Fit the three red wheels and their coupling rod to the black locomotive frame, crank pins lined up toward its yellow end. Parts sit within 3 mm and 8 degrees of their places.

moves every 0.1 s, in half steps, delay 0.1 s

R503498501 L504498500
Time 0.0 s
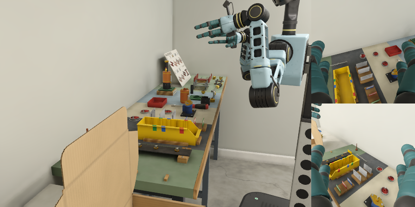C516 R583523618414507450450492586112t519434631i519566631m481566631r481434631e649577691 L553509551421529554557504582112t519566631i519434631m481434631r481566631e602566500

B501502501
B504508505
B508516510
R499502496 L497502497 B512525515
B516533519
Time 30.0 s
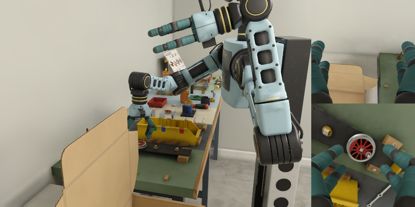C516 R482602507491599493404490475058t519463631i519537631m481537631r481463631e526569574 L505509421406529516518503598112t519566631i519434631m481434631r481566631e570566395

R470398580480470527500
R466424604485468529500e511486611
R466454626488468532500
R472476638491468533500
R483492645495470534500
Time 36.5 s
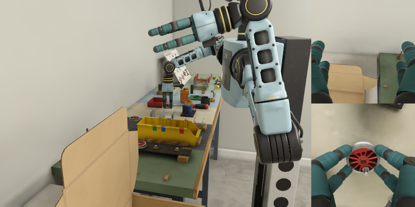C516 R516612629500600500494500400033t519476629i519525630m481526631r481474630e587531642 L505509421406529516518504598112t519566631i519434631m481434631r481566631e570566395

hold
hold
hold
hold
R499484496503502509500t499521493m500463482
R495468493510504520500
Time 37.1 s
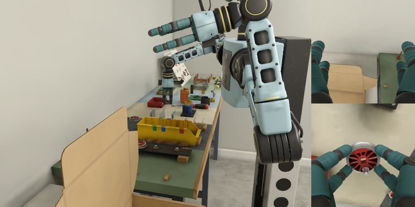C516 R516607629500600500494500400033t519476629i519525630m481526631r481474630e588528642 L505509421406529516518504598112t519566631i519434631m481434631r481566631e570566395

R483438483512508532500
R468414471513510540500t499521492i501465483r501536483
R445408450510510545500
R428418433507510547500i501465483r501536483
R416442412499510549500i501465483m501463482r501536483
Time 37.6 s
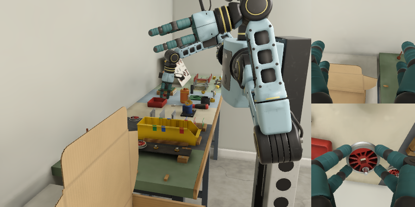C516 R511595626480598508489506401033t519476630i519525630m481526631r481474630e593519640 L505509421406529516518504598112t519566631i519434631m481434631r481566631e570566395

R413464398493510550500i501465483m501463482r501536483
R416482388486508548500i501465483m501463482r501536483
R423492379479506546500
R431496372470504539500
R438498367464502530500
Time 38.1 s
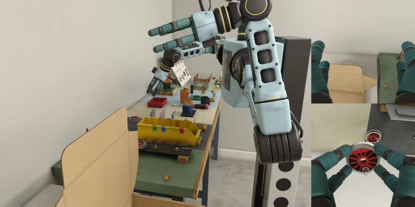C516 R492588604448585505481494402033t519476630i519525630m481526631r481474630e583537642 L505509421406529516518504598112t519566631i519434631m481434631r481566631e570566395

R445500365461502517500
R453500362462500508500
R460500359466500500500
R470498355466500495500e407594439
R479498352467502493500
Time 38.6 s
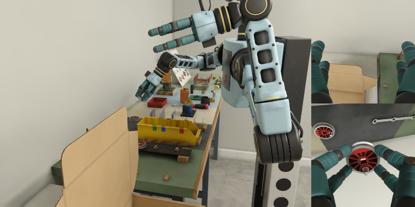C516 R481588579440579487481471406033t519476630i519525630m481526631r481474630e570557637 L505509421406529516518504598112t519566631i519434631m481434631r481566631e570566395

R485498352469502490500
R494498353473502484500
R501496354477502479500t499521493i501465483m501463482r501536483
R511496353486502469500i501465483m501463482r501536483
R520496354494504460500i501465483m501463482r501536483
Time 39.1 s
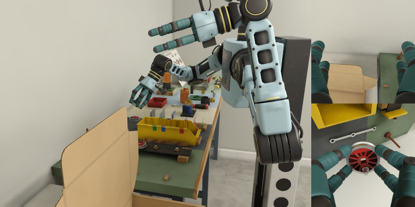C516 R478588549446580472476454414033t519476630i519525630m481526631r481474630e551571621 L505509421406529516518504598112t519566631i519434631m481434631r481566631e570566395

R529496355502506454500i501465483m501463482r501536483
R539498358509508454500t499520493i501465483m501464482r501536483
R550514364515508454500i501465483m501464482r501536483
R557534377520508456500i501466483m501464483r501536483e443478370
R555566401525510459500i502465483m502464483r502536483e462478392
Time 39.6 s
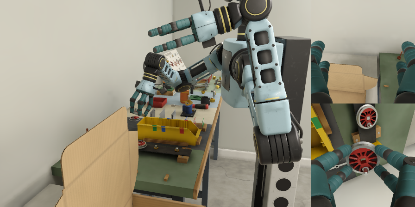C516 R483589519471593475459465416033t519476630i519525630m481526630r481474630e531572594 L505509421406529516518504598112t519566631i519434631m481434631r481566631e570566395

R547586427529510464500i502465483m502463482r502536483e477484408
R535586455529510468500t499521493i502465483m502463482r502537483e484484427
R521570477528508472500i502465483m502463482r502537483e484478440
R509542490519506482500i502465483m502463482r502537483e488478462
Ri502465483m502464482r502536483
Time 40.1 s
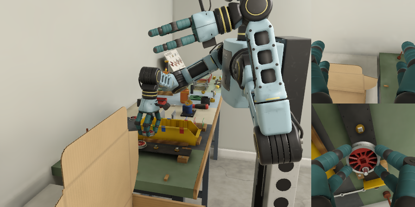C516 R492604505496600495448494415033t519476630i519525630m481526630r481474630e525568575 L505509421406529516518504598112t519566631i519434631m481434631r481566631e570566395

Rt499520493i502465483m502464482r502536483
R503500503500500500500i502466484m502464483r502536483
R503498503i502466484m502464483r502536483
Ri502465483m502464483r502536483
Ri502465483m502464482r502536482
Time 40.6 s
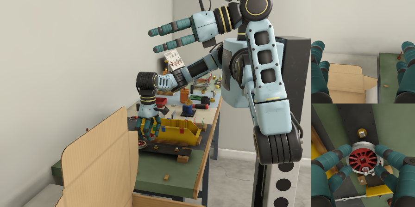C516 R493607504500600500447500415033t519476630i519525630m481526630r481474630e525566573 L505509421406529516518504598112t519566631i519434631m481434631r481566631e570566395

Ri502465483m502464482r502537482
R503496503i502465483m502464482r502537482
Ri502465483m502463482r502537482
Ri502465483m502463482r502537482
Ri502465483m502463482r502537482
Ri502465483m502463482r502537482
Ri502465483m502464482r502537482
Ri502465483m502464482r502537482
R508500499i502465483m502464482r502537482
R521504492i502465483m502463482r502537482
R532510484499500503500i502465483m502463482r502537482
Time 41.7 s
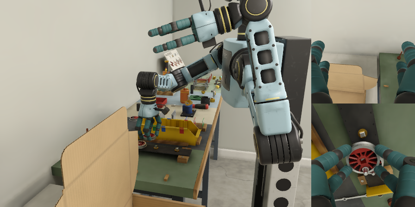C516 R493606504500600500447500415033t519476630i519525630m481526630r481474630e525566573 L505509421406529516518504598112t519566631i519434631m481434631r481566631e570566395

R539516479i502465483m502463482r502537482
R536520482t498520493i502465483m502464482r502537482
R527522488i502465483m502464482r502537482
R517522494500498500500i503465483m503463482r503536482
R508522499t499521493i503465483m503463482r503537482
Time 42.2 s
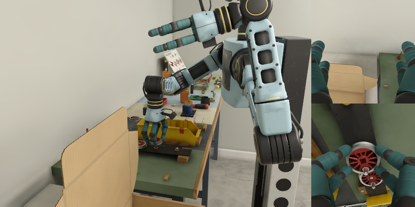C516 R499610501499600500447499415033t519475630i519525630m481526630r481474630e526569572 L505509421406529516518504598112t519566631i519434631m481434631r481566631e570566395

R503520501i503464482m503462481r503537482
R503518501i503464482m503462481r503537482
R503516501i503465483m503463482r503537482
R503516501i503465483m503463482r503537482
R501516504i503465483m503463482r503537482
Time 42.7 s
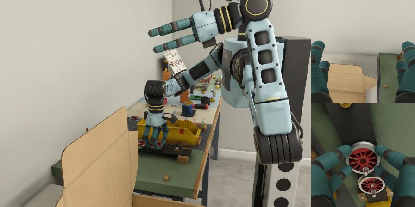C516 R500614500499600500448499415033t519475630i519525630m481526630r481474630e527571571 L505509421406529516518504598112t519566631i519434631m481434631r481566631e570566395

Ri503465483m503463482r503537482
Ri503465483m503463482r503537482
Ri503465483m503463482r503536482
Rt499520493i503465483m503463482r503536482
Ri503465483m503463482r503536482
Rt499516495i502473488m502471488r502529488
Rt500505499i501490498m501490498r501510498
Rt500499500i500501500m500501500r500499500
Rt500497500i500503500m500503500r500497500
Rt500495500i500504500m500504500r500495500
R501502502t500489501i500510500m500509500r500490500
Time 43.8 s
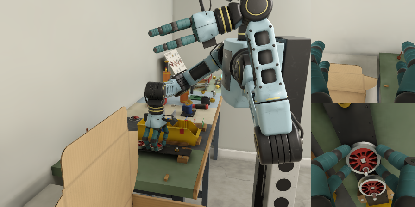C516 R500616500499600500448499415038t519473630i519528631m481529631r481472631e528571572 L505509421406529516518504598112t519566631i519434631m481434631r481566631e570566395

Rt499488501i500511500m500510500r500489500
Rt499493500i500510500m500507500r500494500
Rt500499500i500503500m500502500r500498500
hold
hold
